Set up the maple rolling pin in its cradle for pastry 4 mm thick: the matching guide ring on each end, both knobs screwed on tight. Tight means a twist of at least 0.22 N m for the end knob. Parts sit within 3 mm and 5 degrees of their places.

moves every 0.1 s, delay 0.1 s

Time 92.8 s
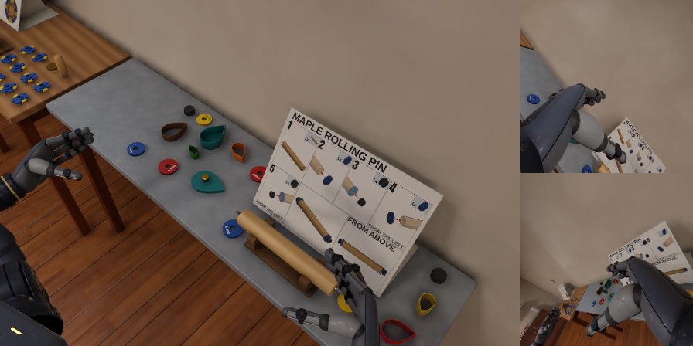C549 R520651325421508561561501579096t515488623i521606624m504606625r487607622l472604602e525716237 L407665405600496509509507401096t515512623i521394624m504394625r487393622l472396602e376741343

hold
Lm500502500
Li498500500m500519499r500511501l500502501
Li496500500m500544485r500542494l502524507
Li495500500m501556462r502564467l506554496
Lm502542456r503552448l507562468
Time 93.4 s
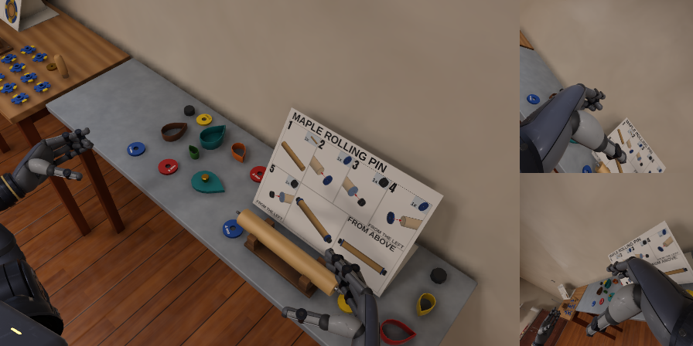C549 R520651325421508561561501579096t515488623i521606624m504606625r487607622l472604602e525716237 L407665405600496509509507401081t515512623i518394624m504438610r488436615l474421609e376741343

Li498500500m502519468r502523454l504539454
Lr501504475l502512462
Lm501501493
Lm500500495r500501497
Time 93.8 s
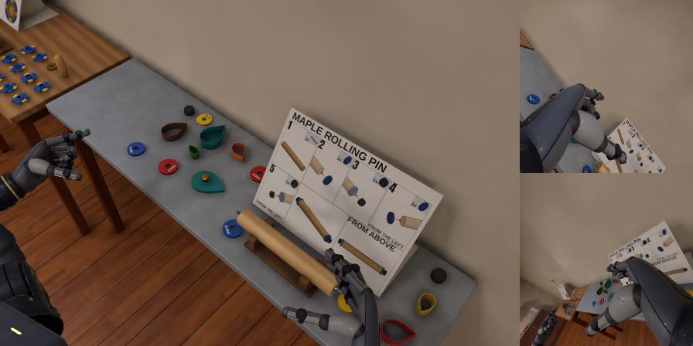C549 R520651325421508561561501579096t515488623i521606624m504606625r487607622l472604602e525716237 L407665405600496509509507401072t515512623i516395624m506457578r490460568l479461562e376741343

Rm500498500 Lr500500498l500500498
Ri498500500m500481499r500489501l500498501
Ri496500500m500456485r500458494l502476507
Ri495500500m502444462r502436467l506446496
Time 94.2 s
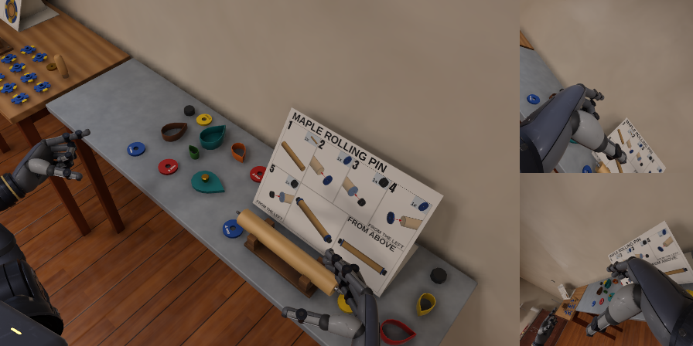C549 R520651325421508561561501579093t515488623i519606624m504585623r487591623l472598605e525716237 L407665405600496509509507401072t515512623i516395624m506456574r490460566l478461560e376741343

Rm502458456r503448447l507438468
Ri498500500m502481468r502475456l504461454
Rl502488462
Rm500498493
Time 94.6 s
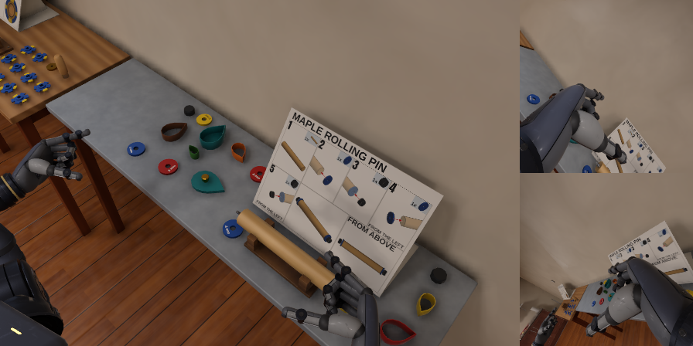C549 R520651325421508561561501579072t515488623i516605624m506544579r490539571l478539565e525716237 L407665405600496509509507401072t515512623i516395624m506456574r490460566l478461560e376741343

Rm500500495r500501495l501500494
Rr500500498l500500498 Le491499494
Rr500500498 Le477496484
Rr500500498 Le469493478
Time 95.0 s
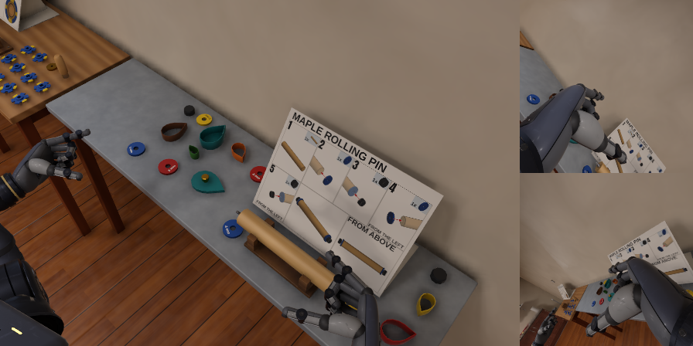C549 R520651325421508561561501579072t515488623i516605624m506544574r490539568l479539560e525716237 L407665405600497509509507401072t515512623i516395624m506456574r490460566l478461560e372740340

Rr500500498 Le467491477
Le468488477
Rr500501499 Le468486478
Le469484479
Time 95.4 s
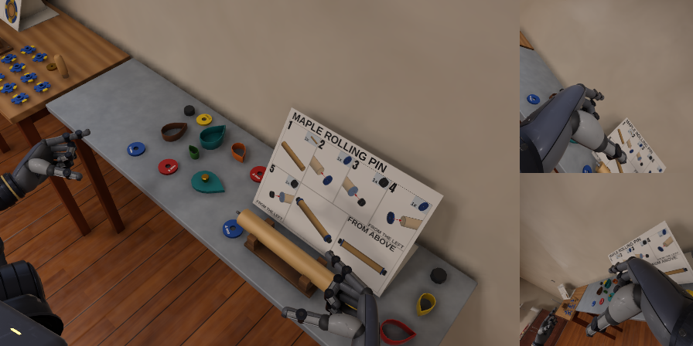C549 R520651325421508561561501579072t515488623i516605624m506544574r490540566l478539560e525716237 L407665405600497509509507401072t515512623i516395624m506456574r490460566l478461560e358735331

Le470482480
Le474482483
hold
hold
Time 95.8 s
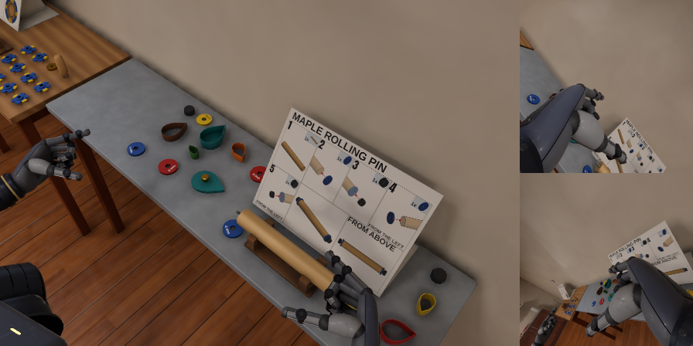C549 R520651325421508561561501579072t515488623i516605624m506544574r490540566l478539560e525716237 L407665405600497509509507401072t515512623i516395624m506456574r490460566l478461560e347729324

hold
hold
hold
B501500501
B510500507
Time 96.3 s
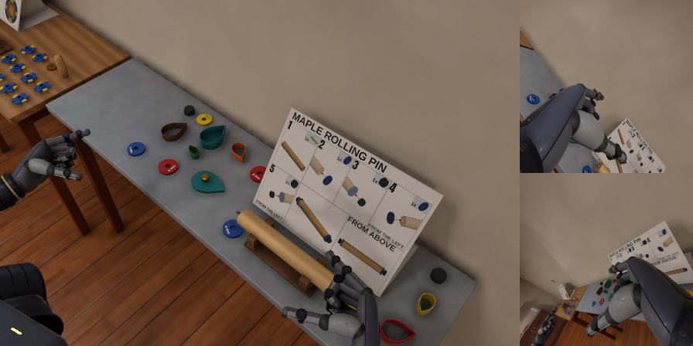C549 R520651325421508561561501579072t515488623i516605624m506544574r490540566l478539560e525716237 L407665405600496509509507401072t515512623i516395624m506456574r490460566l478461560e348729324

B524500519
B539501531
R504503505 L504502504 B549502539
B555502543
